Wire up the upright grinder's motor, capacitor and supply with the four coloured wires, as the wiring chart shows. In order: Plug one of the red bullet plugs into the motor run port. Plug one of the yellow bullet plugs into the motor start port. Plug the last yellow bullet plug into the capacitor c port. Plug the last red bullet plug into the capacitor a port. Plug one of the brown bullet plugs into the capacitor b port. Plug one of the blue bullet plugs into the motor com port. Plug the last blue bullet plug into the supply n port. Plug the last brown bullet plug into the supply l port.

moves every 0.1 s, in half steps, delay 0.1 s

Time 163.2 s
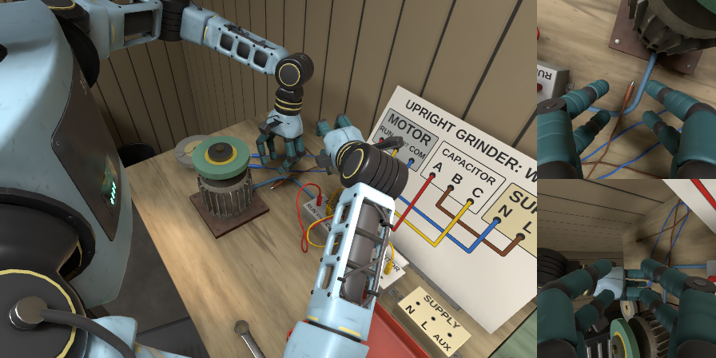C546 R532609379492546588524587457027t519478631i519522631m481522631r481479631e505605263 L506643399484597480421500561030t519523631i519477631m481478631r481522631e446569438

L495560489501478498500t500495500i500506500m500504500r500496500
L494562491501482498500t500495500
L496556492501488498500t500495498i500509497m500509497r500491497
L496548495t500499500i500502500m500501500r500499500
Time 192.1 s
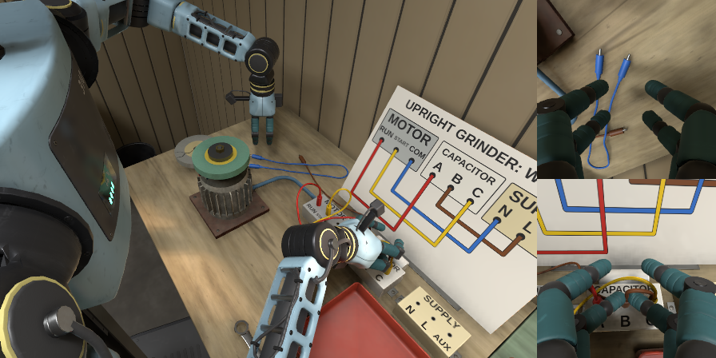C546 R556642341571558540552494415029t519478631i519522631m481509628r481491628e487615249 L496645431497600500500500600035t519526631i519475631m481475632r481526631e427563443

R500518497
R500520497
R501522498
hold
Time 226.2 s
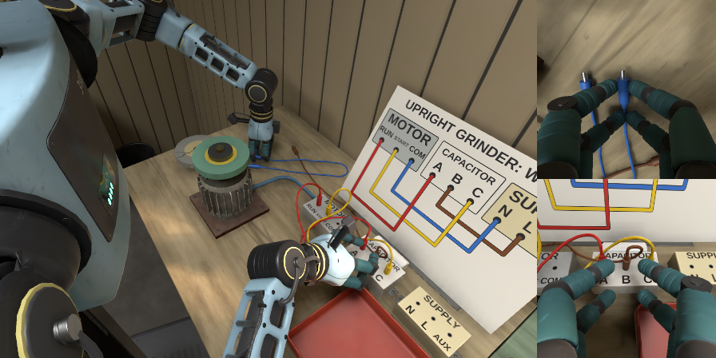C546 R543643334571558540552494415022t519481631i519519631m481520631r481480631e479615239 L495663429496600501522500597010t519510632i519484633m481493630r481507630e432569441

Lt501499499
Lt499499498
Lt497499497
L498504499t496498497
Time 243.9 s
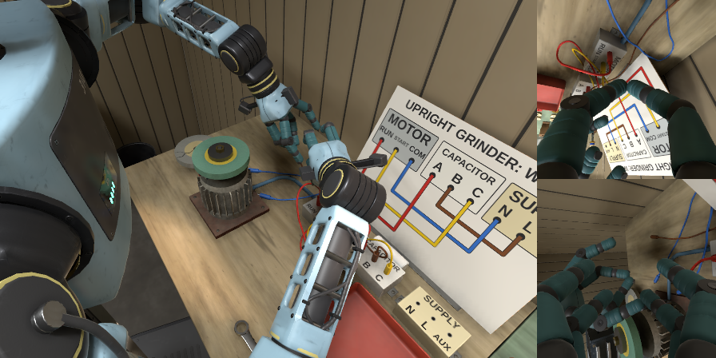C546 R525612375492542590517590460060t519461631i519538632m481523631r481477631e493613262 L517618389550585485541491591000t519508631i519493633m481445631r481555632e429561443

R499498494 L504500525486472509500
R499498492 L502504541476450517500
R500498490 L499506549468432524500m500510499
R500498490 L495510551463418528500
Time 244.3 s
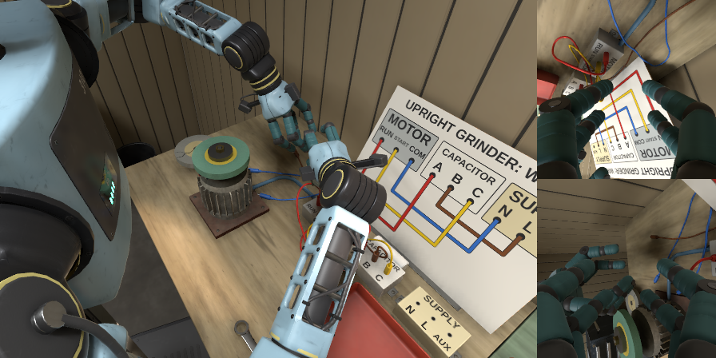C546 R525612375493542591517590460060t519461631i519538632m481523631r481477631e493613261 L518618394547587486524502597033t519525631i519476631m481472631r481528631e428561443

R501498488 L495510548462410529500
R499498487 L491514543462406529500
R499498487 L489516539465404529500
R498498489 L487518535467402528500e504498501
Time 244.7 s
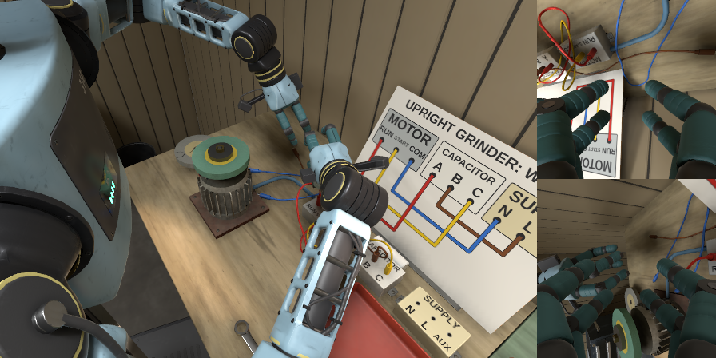C546 R525612373493542590517590460060t519461631i519538632m481523631r481477631e493613260 L517621403539591488471524593035t519526631i519475631m481474631r481526631e428562443

R498496489 L485518534470400528500
R499496487 L483518530473400527500
R499498487 L481520526474400526500
R501498488 L481520523477400525500
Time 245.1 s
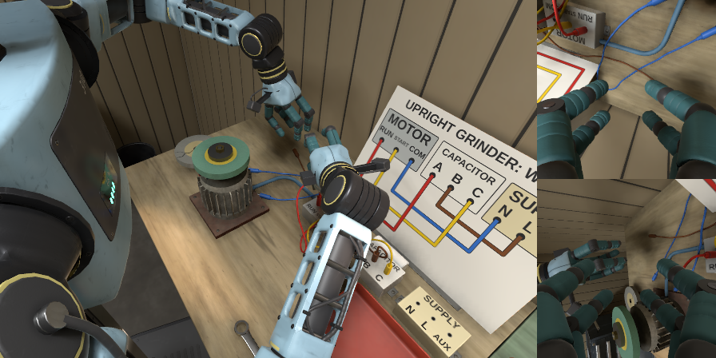C546 R525612371493542591517590460060t519461631i519538632m481523631r481477631e493613258 L514624409529595491422529555035t519526631i519474631m481474631r481525631e429562443

R501498488 L479522522480398525500
R499498487 L478524521482396524500
R498498489 L476526520485396524500
R498498489 L476526517486396522500
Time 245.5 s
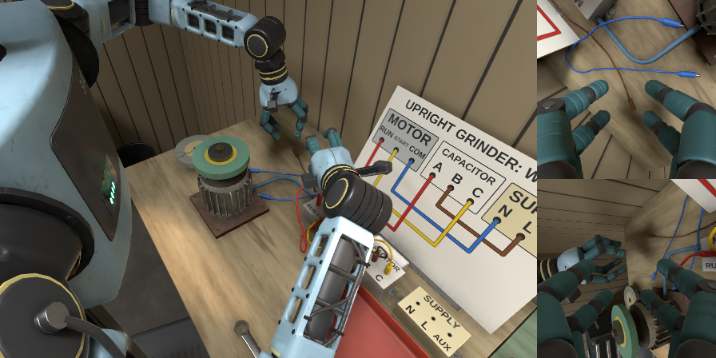C546 R526612370493542590517590460060t519461631i519538632m481523631r481477631e493613257 L511628413519598494402519497035t519526631i519474631m481474631r481525631e429563443

R498498489 L472526515489396522500e508502499
R499498487 L472530512493396520500
R499498487 L470532508496396519500
R501498488 L466534503499394519500
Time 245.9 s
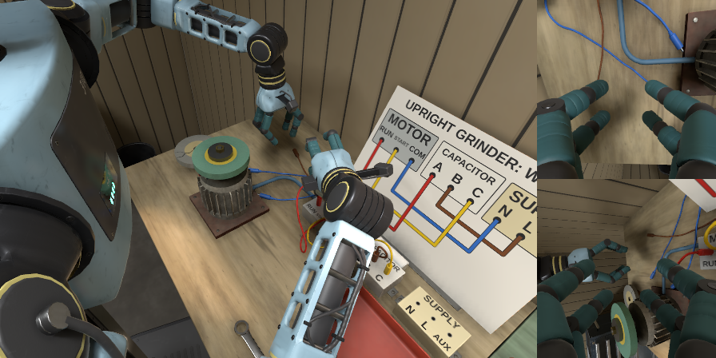C546 R526611368493542590517590460060t519461631i519538632m481523631r481477631e493613256 L506633416510599497420506440035t519526631i519474631m481474631r481525631e430564443

R500498490 L461538499500396520500
R500496490 L459540495503408517500
R499496492 L460540491503424512500
R499498492 L463536486504452508500
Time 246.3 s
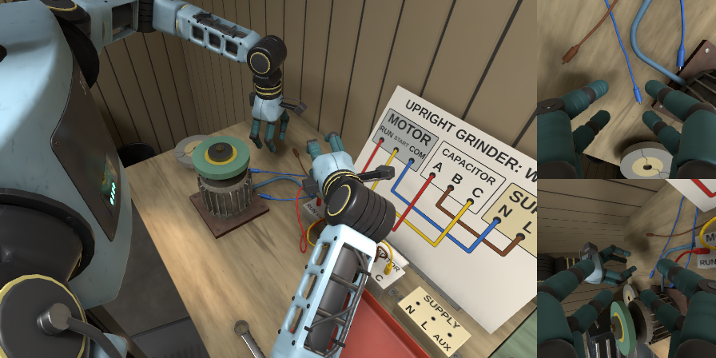C546 R526611367493542590517590460060t519461631i519538632m481523631r481477631e492613255 L500640416500600499466499406035t519526631i519474631m481474631r481525631e430567442

L468530482502476504500
L479518485
L487508491
hold
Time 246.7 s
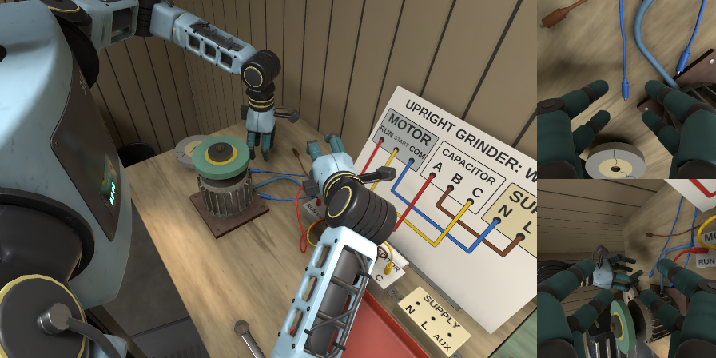C546 R526611366493542591517590460060t519461631i519538632m481523631r481477631e492613254 L495645414497600500481500402035t519526631i519474631m481474631r481525631e429568442

hold
hold
Lt500492500i500507500m500508500r500491500
Lt500484500i500509501m500509500
Lt500484500i500509501
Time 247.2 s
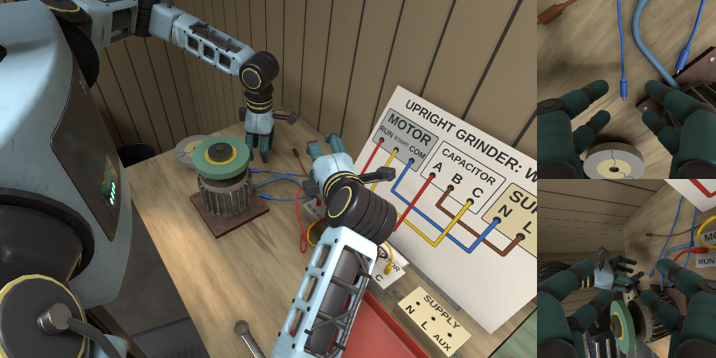C546 R526611366492542590517590460060t519461631i519538632m481523631r481477631e492613254 L495645414497600500481500402028t519521631i519477631m481478631r481522631e429568442

Lt500488499i500510500r500497500
Li500511499
Li500510498
hold
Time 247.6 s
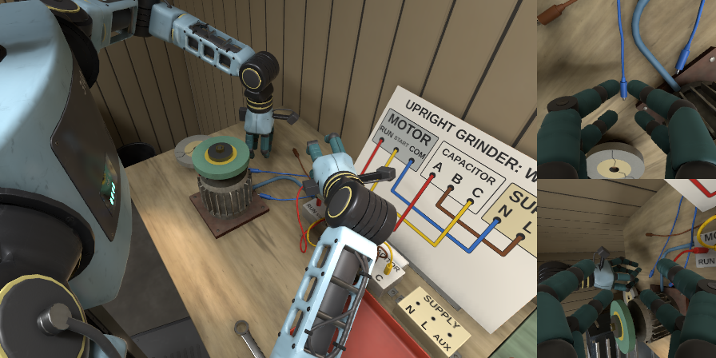C546 R526611366492542590517590460060t519461631i519538632m481523631r481477631e492613254 L495645414497600500481500402002t519507631i519489631m481483631r481517631e429568442

Li500503499
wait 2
L497510500500498500500
L493522503
L492540504500496500500
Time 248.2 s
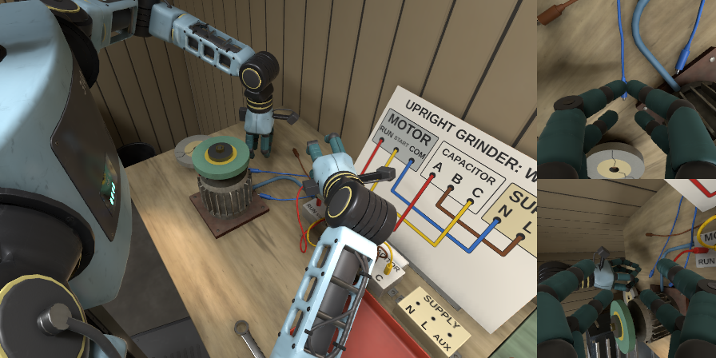C546 R526611366492542591517590460060t519461631i519538632m481523631r481477631e492613254 L495646414497600500481500402000t519507630i519492630m481483631r481517631e429568442

L492552504502494501500
L490558503
R500498497 L493558503e514512495
L494552501e514510495
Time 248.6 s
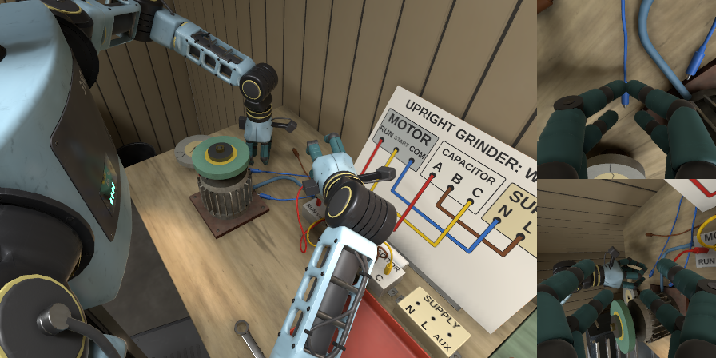C546 R526611366493542590517590460060t519461631i519538632m481523631r481477631e492613254 L493655415496600501484500401000t519507630i519492630m481483631r481517631e430571441

L497544500e512514494
L497532498e509514494
L498522496
hold
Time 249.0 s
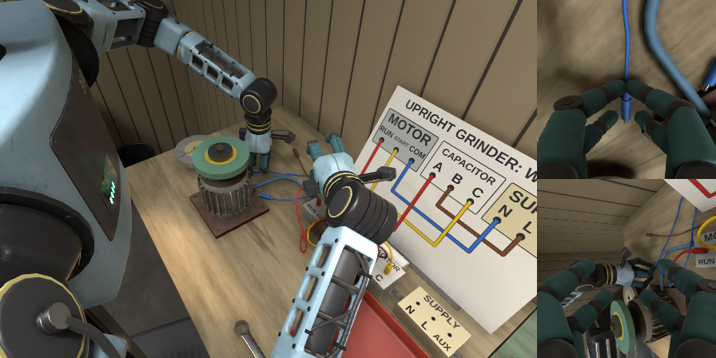C546 R526611366493542590517590460060t519461631i519538632m481523631r481477631e492613254 L493662415496600501484500401000t519507630i519492630m481483631r481517631e432573440

L498504499
hold
Li500503499
Li500504499
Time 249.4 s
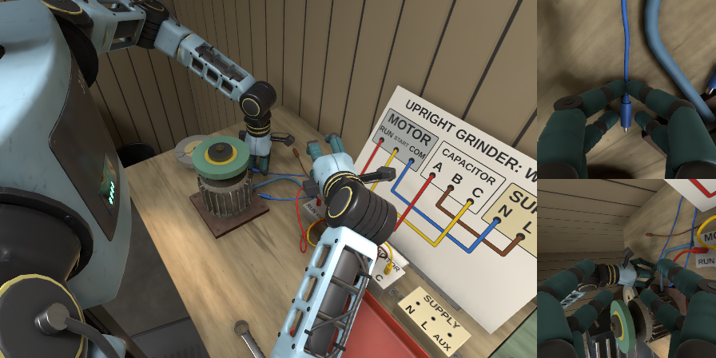C546 R526611366493542591517590460060t519461631i519538632m481523631r481477631e492613254 L493663415497600501484500401000t519507630i519492630m481483631r481517631e432573440

Lt499500500i500505499
Li500502499m500512497r500488497
hold
Lm500512497r500488497
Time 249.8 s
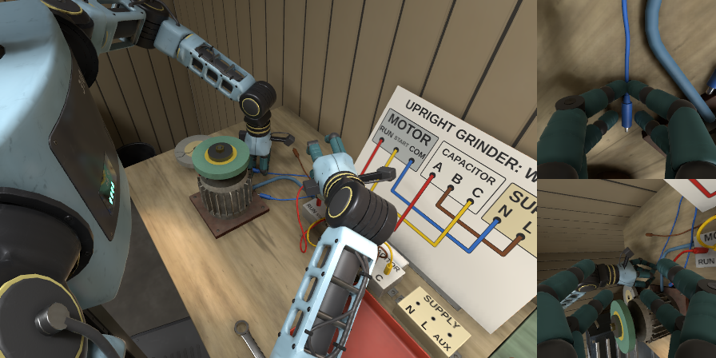C546 R526611366492542591517590460060t519461631i519538632m481523631r481477631e492613254 L493663415497600501484500401000t518507630i519493630m481487630r481513630e432573440

Li500501500m500512497r500488497
Lt500499501m500513496
Lr500488496
Lt501499501
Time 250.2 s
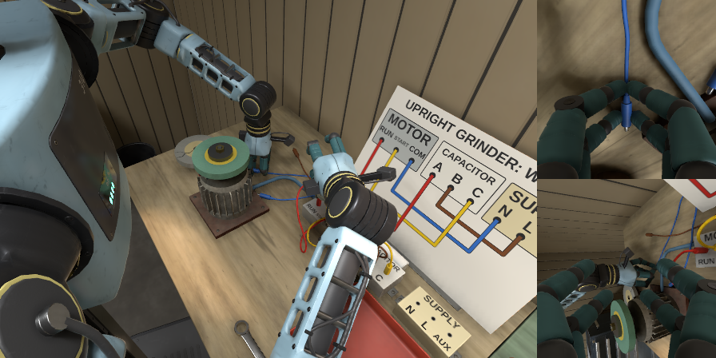C546 R526611366492542591517590460060t519461631i519538632m481523631r481477631e492613254 L493663415497600501484500401000t518507631i519493631m481488631r481512631e432573440

hold
Lt501500499
hold
hold
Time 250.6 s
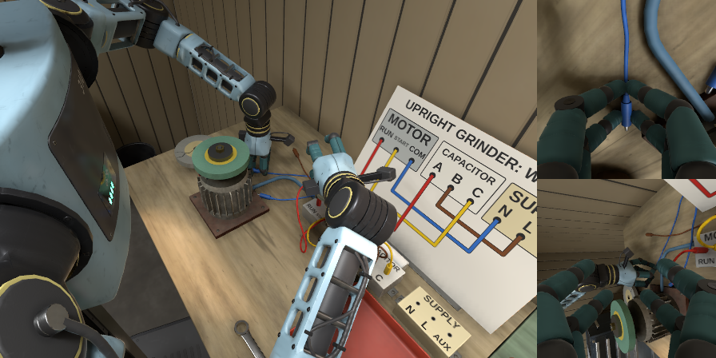C546 R526611366492542591517590460060t519461631i519538632m481523631r481477631e492613254 L493663415497600501484500401000t519506631i519492631m481489631r481512631e432573440

Lt499500500i500502499
Li500503498
hold
Li500502499
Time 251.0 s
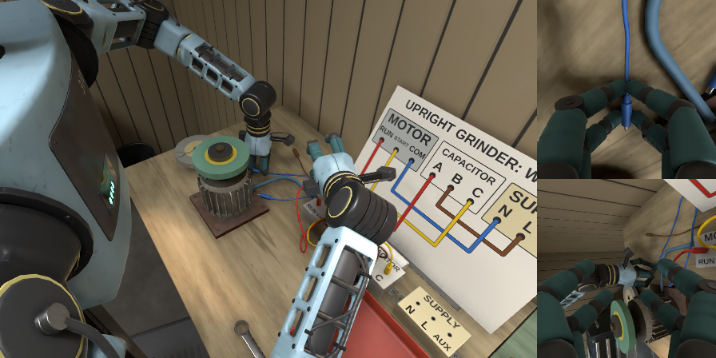C546 R526611366492542591517590460060t519461631i519538632m481523631r481477631e492613254 L493663415497600501484500401000t519507631i519493630m481489631r481512631e432573440

Li500501500
L498500499
R496500502 L498498499
R495500504499500502500 L500494500
R493498507 L501492498
R490496507498500503500 L503488500
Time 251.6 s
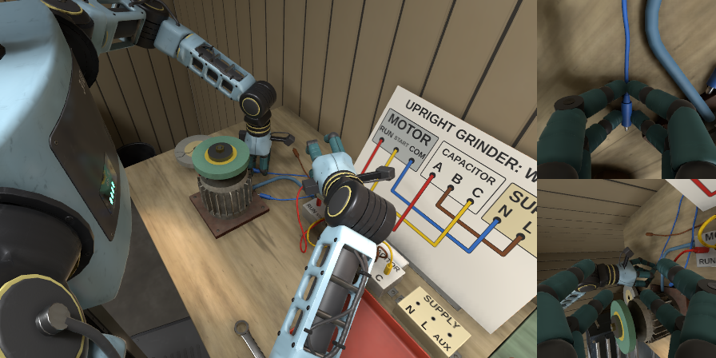C546 R525611367492542590516590459060t519461631i519538632m481523631r481477631e492613255 L493663415497600501484500401000t518507631i519493631m481489631r481512631e432573440

R489496509 L506484499
R489496509498500503500 L509474501
R489498509498500503500 L513464502
R489498509496500505500 L520448500498502496500
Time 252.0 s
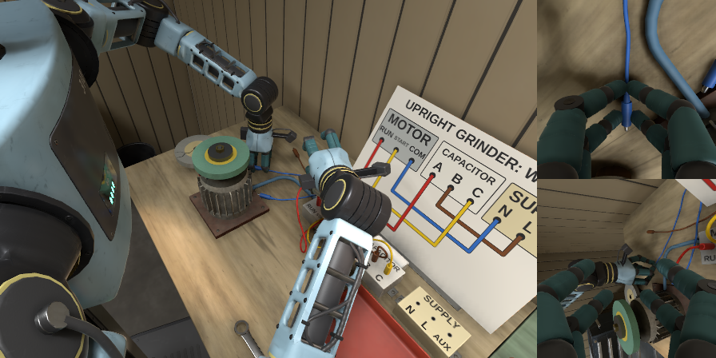C546 R524611369491543590515590458060t519461631i519538632m481523631r481477631e493613257 L495659416497600501484500401000t518507631i519493631m481489631r481512631e432572441

R487498511 L529428491495506489500
R487498511498498503500 L535412478493510483500
R489498509498498503500 L535404461490514476500
R490498510 L535404448488518469500
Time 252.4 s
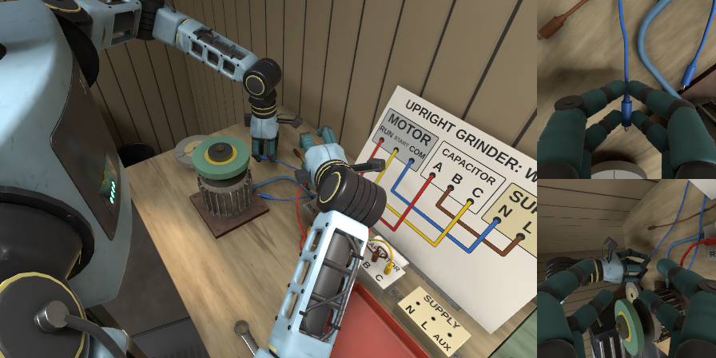C546 R522611371490545589513589457060t519461631i519538632m481523631r481477631e493613259 L500646413505600497479498402000t518507631i519493631m481489631r481512631e430568442

R492500511498500503500 L533406437488520465500
R492502511498500503500 L531408429488520462500
R492502511 L529412425490520463500
R495504511 L528420427490518466500
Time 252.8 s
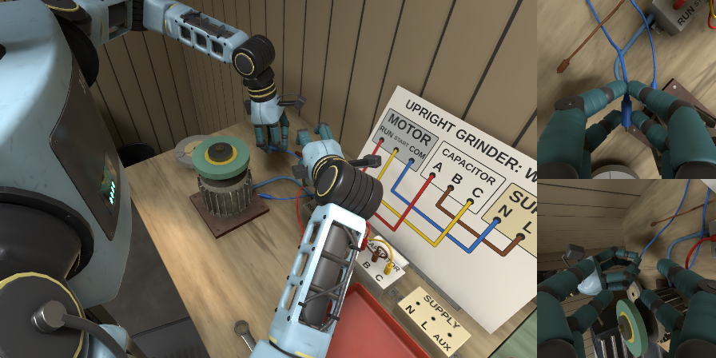C546 R521611373489546588511589455060t519461631i519538632m481523631r481477631e493613261 L506630402525596489468498405000t518507631i519493631m481489631r481512631e426565443

R495504511499500502500 L525430434492516470500
R496504509 L521446446493512475500
R496504509 L518460458495510479500e504490501
R498504506 L511474471
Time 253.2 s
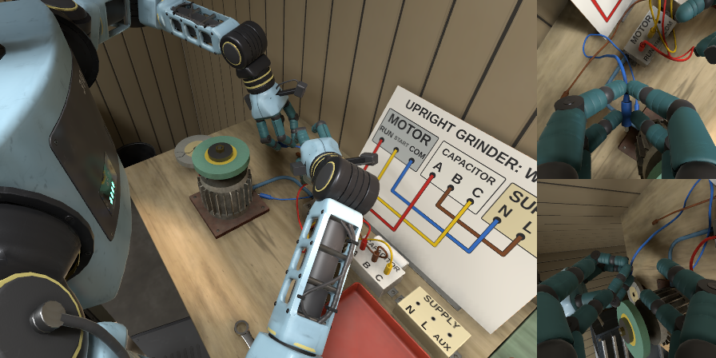C546 R520612375488546588511589455060t519461631i519538632m481523631r481477631e494613263 L511620392539591483460500408000t518507631i519493631m481489631r481512631e426563443

R499502504
R499500502
L500498497
hold
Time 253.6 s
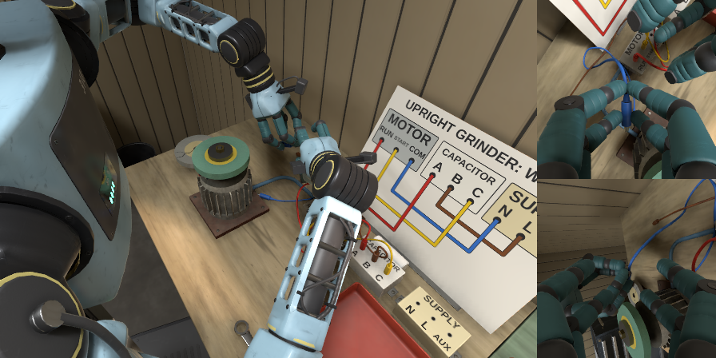C546 R520612376488546588511589455060t519461631i519538632m481523631r481477631e494613264 L512618391541589482459501409000t518507631i519493631m481489631r481512631e426562443

hold
Lt500516500i500491500
Lt500519502i500488502
Lt500529504i500483504
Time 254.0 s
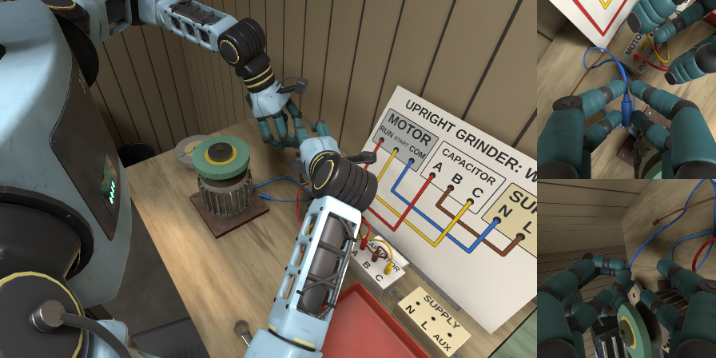C546 R520612376488546588511589455060t519461631i519538632m481523631r481477631e494613264 L512618391541589482459501409016t518519632i519487631m481489631r481512631e426562443

Lt500531501i500482503
Lt500528498i500482502
Lt500518497i500482501
Li500482500
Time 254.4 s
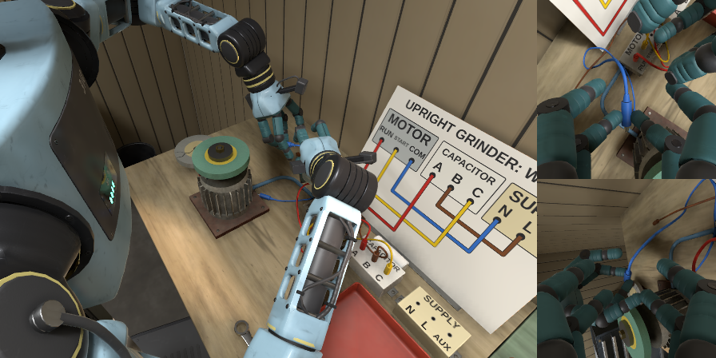C546 R520612376488546588511589455060t519461631i519538632m481523631r481477631e494613264 L512618391541589482459501409070t518553632i519466634m481489631r481512631e426562443

Li500484498
hold
hold
R500510507504498508500
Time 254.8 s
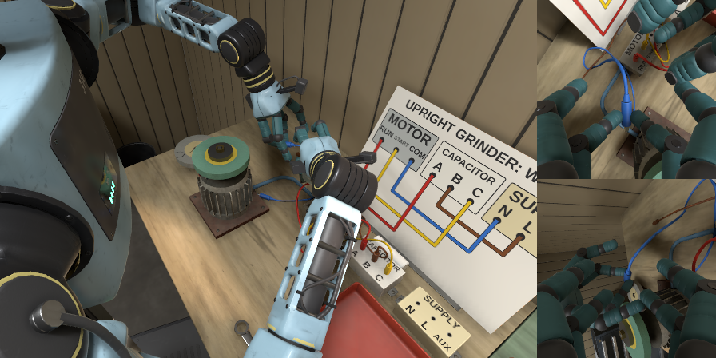C546 R520612376488546588511589455060t519461631i519538632m481523631r481477631e494613264 L512618391541589482459501409088t518555631i519451633m481489631r481512631e426562443

R500520517508498516500
R500526527509496519500
R497524532505498514500
R494522535503498507500
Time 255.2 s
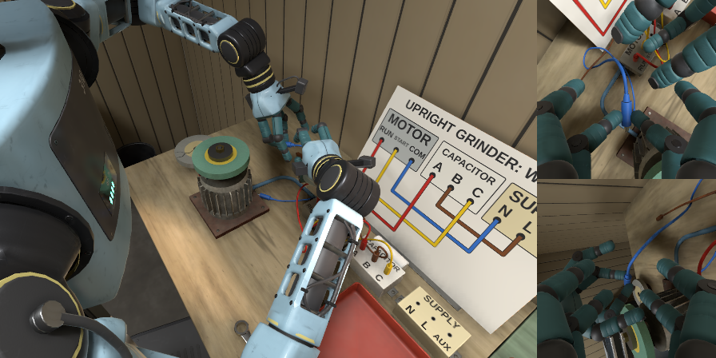C546 R520616381483541589503591459060t519461631i519538632m481523631r481477631e492614267 L512618391541589482459501409089t518555631i519450633m481489631r481512631e426562443

R492520536
R491518533
R492516529
R492512524
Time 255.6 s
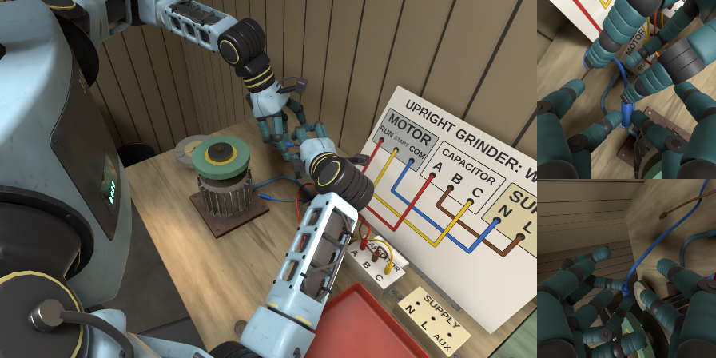C546 R519620387482541589503591459060t519461631i519538632m481523631r481477631e492613272 L512618391541589482459501409089t518555631i519450633m481489631r481512631e426562443

R496510519
R496504512
hold
hold
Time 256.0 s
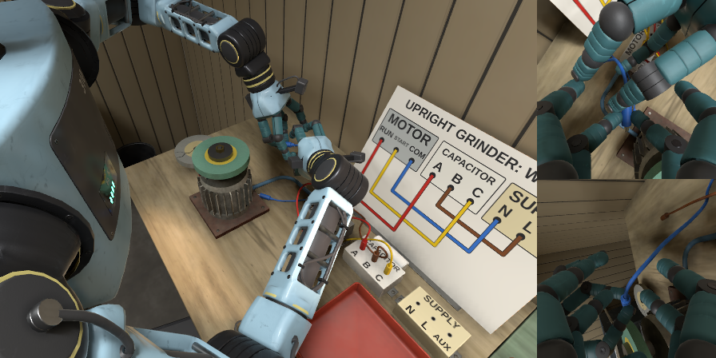C546 R519621390482541589503591459060t519461631i519538632m481523631r481477631e492613275 L512618391541589482459501409089t518555631i519450633m481489631r481512631e426562443

hold
Rt500509500i500492500m500493500r500507500
Rt500516500i500486500m500484495r500516495
Ri500486499m500484494r500516494
Rm500484494r500516494
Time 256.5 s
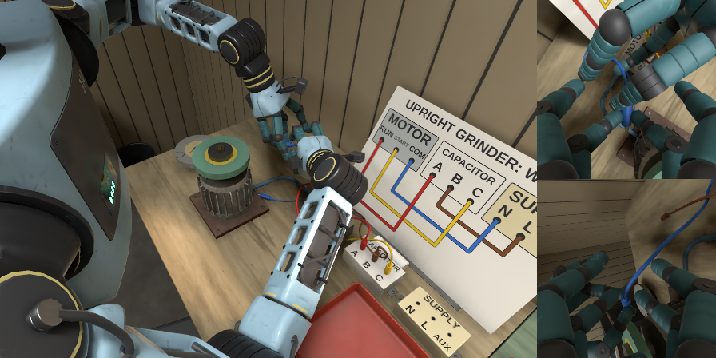C546 R519621390482541589503591459036t519475631i519527632m481511628r481489628e492613275 L512618391541589482459501409089t518555631i519450633m481489631r481512632e426562443

Rm500485492r500515492
Ri500498500m500485492r500515492
hold
hold
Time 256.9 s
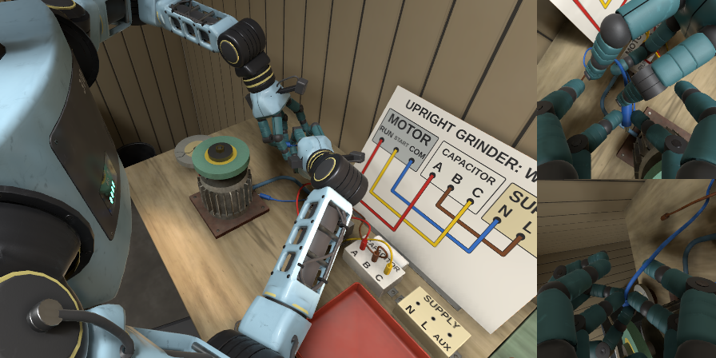C546 R519621390482541589503591459029t519477631i519523631m481508627r481491627e492613275 L512618391541589482459501409089t518555631i519450633m481489631r481512632e426562443

hold
Lt501489500i500507499m500501500r500499500
L497496498
L496488499t500490499i500508498
L492478501t500490499i500510499m500502499r500498499
L486466502t500489500i500511500
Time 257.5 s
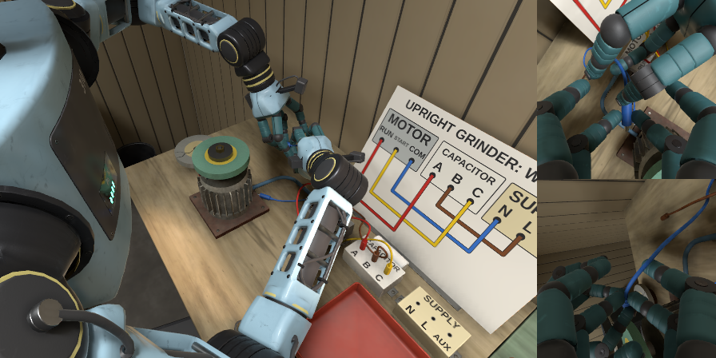C546 R519621390482541589503591459029t519477631i519523631m481508627r481491627e492613275 L512617391541589482459501409070t519544631i519458631m481488632r481513632e426562443

R499496494 L482454504t500488500i500512500
R505482486501502496500 L479450505502498504500t500488500i500511500
R513466475498504489500 L479452505502496511500t500498500i500503499m500489499r500510499
R524448460497510470500 L484472501504492518500t500494500i500505500m500485500r500514500
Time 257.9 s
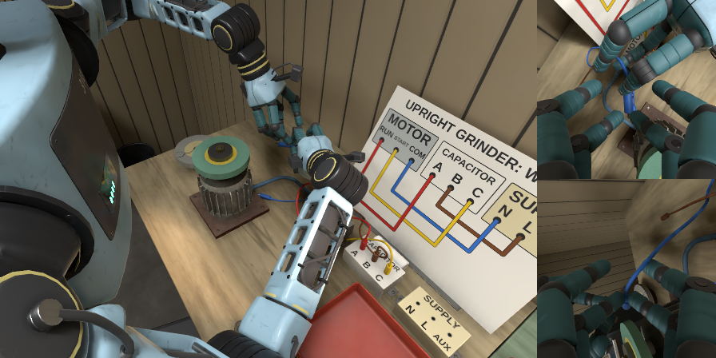C546 R519620389483541590503591459029t519477631i519523631m481508627r481491627e492613273 L509610392541590483460501409042t519529631i519471631m481489631r481511631e423559444

R529440452494514454500 L488494499505490523500t500496500
R533442450490518439500 L494518495507488527500
R532450452486518431500e522490462 L496534495507486527500
R532460456481518427500 L499546492507486527500
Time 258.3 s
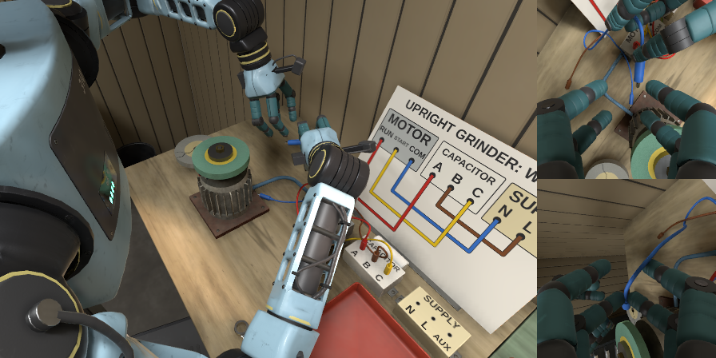C546 R525611381502547588524585454029t519477631i519523631m481508627r481491627e495612267 L507610392529595487465498406035t519526631i519474631m481475631r481524631e430560443

R530472458477518429500 L499554492507486527500
R526486460473518431500 L501558491509486526500
R525502461470518432500 L501562491510488524500
R522520462465518433500 L501564491511488523500
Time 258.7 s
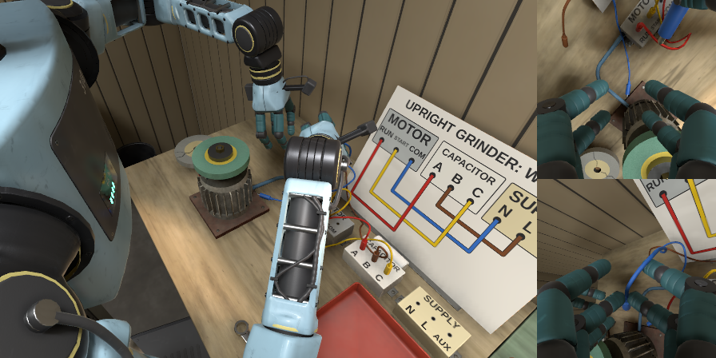C546 R530607374532552579550562440029t519477631i519523631m481508627r481491627e497611263 L507619392514599493473497404035t519526631i519475631m481475631r481525631e439564441

R522540462461518435500e500500490 L501564491509490521500e550520479
R522564462456518438500e496502492 L501564491509490519500
R527582465455518443500e494504495 L500564493508490516500
R531590473461514455500e490506500 L499558494506494512500
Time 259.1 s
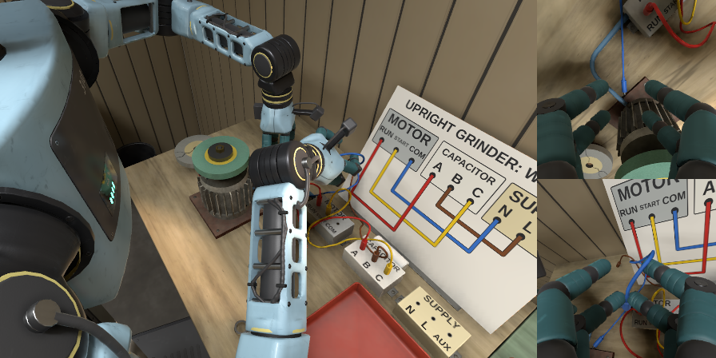C546 R535614368559551563559526424029t519477631i519522631m481508627r481491627e496612261 L507630391501600499480499402035t519526631i519475631m481475631r481525631e447568437

R534586483471510469500e492506504 L498548496503496507500
R532570493483506483500e495504506 L498536496500498503500
R527550500e500500507 L497526498
hold
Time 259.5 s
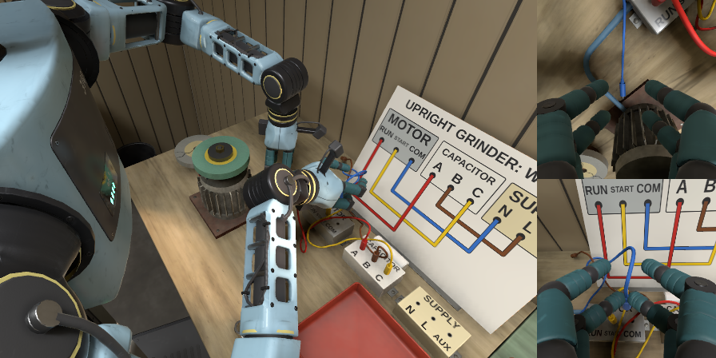C546 R542628365571548551557502418029t519477631i519522631m481508627r481491627e495612262 L507639390497600500482500402035t519526631i519475631m481475631r481525631e449571436

R507510500
L500500497
hold
hold
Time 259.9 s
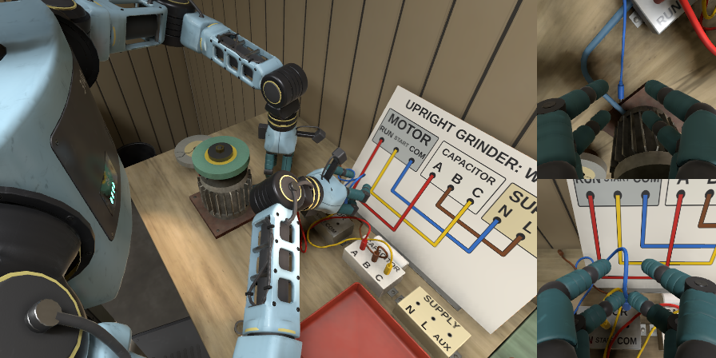C546 R543630366572548551557501418029t519477631i519522631m481508627r481491627e495612262 L507640390497600500482500402035t519526631i519475631m481475631r481525631e449571436

hold
hold
hold
hold
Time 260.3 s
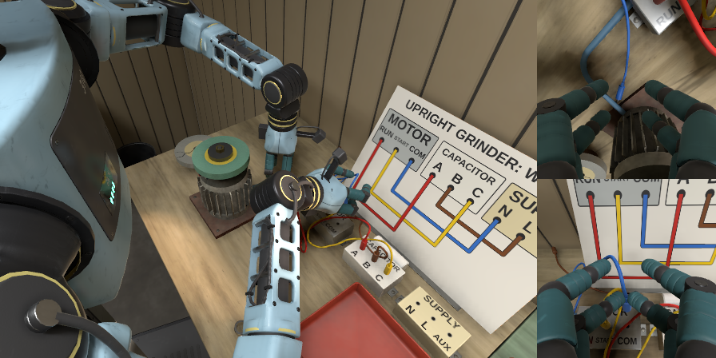C546 R543630366571548551557501418029t519477631i519522631m481508627r481491627e495612262 L507640390497600500482500402035t519526631i519475631m481475631r481525631e449571436

hold
hold
hold
hold
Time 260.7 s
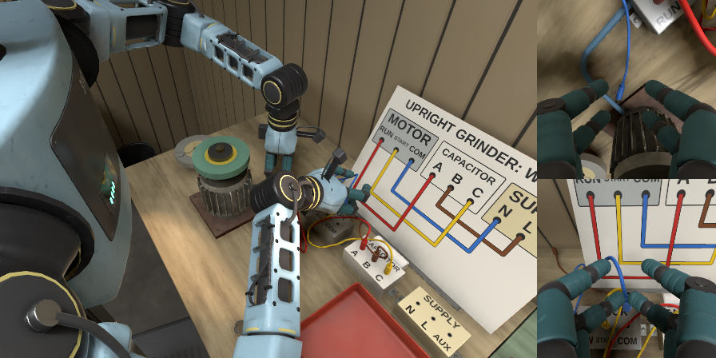C546 R543630366571548551557501418029t519477631i519522631m481508627r481491627e495612262 L507640390497600500482500402035t519526631i519475631m481475631r481525631e449571436

hold
hold
R500510497500500497500
R499522494502500494500
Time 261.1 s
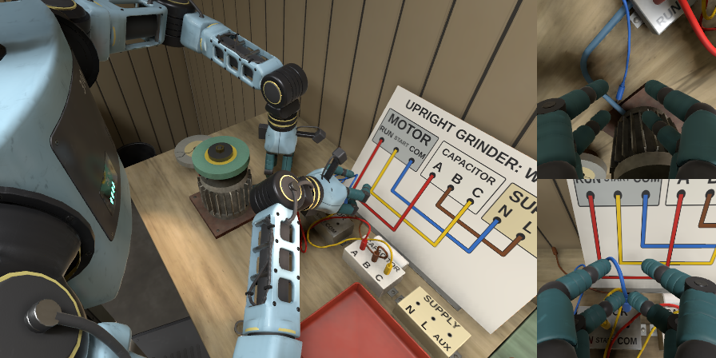C546 R543630366571548551557501418029t519477631i519522631m481508627r481491627e495612262 L507640390497600500482500402035t519526631i519475631m481475631r481525631e449571436

R497534493503500492500
R496538492503500492500e475514494
R495534494502500494500e472516497
R492530494e471516499
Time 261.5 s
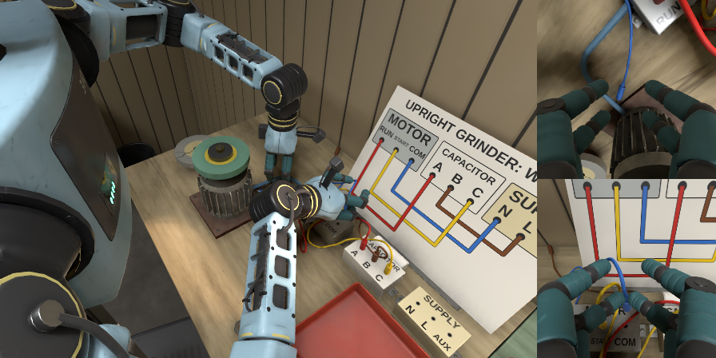C546 R543636365573545551557500418029t519477631i519522631m481508627r481491627e491614261 L507640390497600500482500402035t519526631i519475631m481475631r481525631e449571436

R490522493e477512498
R486514492
R484510491
R484504491
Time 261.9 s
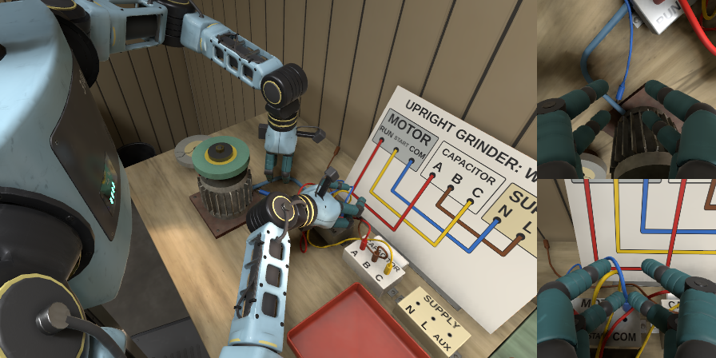C546 R542639364574544551557500418029t519477631i519522631m481508627r481491627e488616260 L507640390497600500482500402035t519526631i519475631m481475631r481525631e449571436

hold
R492500494
hold
hold
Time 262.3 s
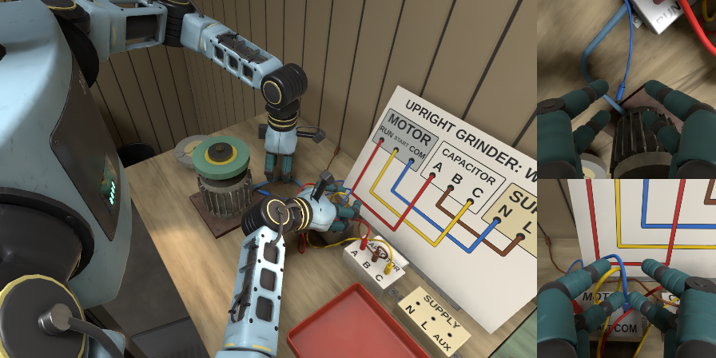C546 R540640363574544551557500418029t519477631i519522631m481508627r481491627e487616259 L507640390497600500482500402035t519526631i519475631m481475631r481525631e449571436

R498498499
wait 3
R498500499499500502500
R497500498496500502500
R498502499495500504500
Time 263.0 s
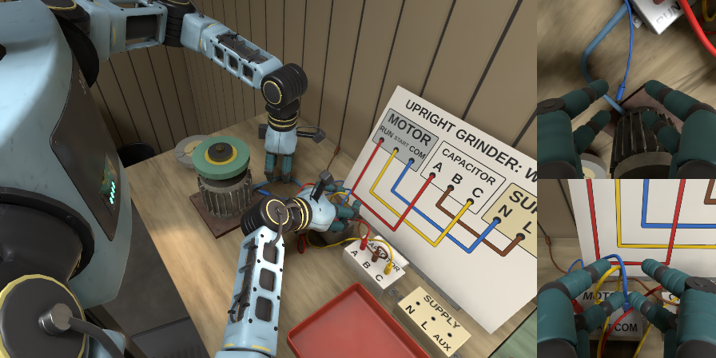C546 R540640364574544551557500418029t519477631i519522631m481508627r481491627e487616260 L507640390497600500482500402035t519526631i519475631m481475631r481525631e449571436

R498504499495500504500
R500508500
R498510499498500503500
R498508499
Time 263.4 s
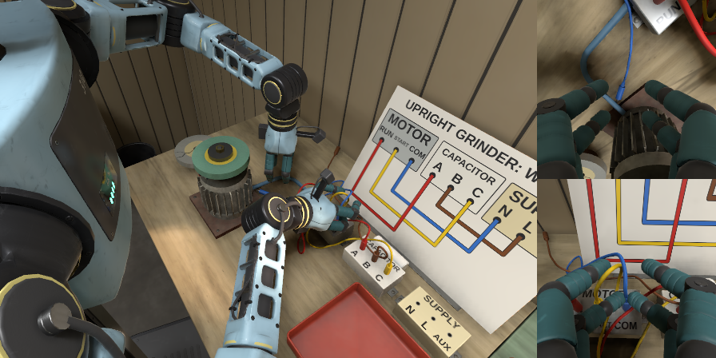C546 R540641364573547550557498418029t519477631i519522631m481508627r481491627e487616261 L507640390497600500482500402035t519526631i519475631m481475631r481525631e449571436

R497506498
hold
hold
R500502497
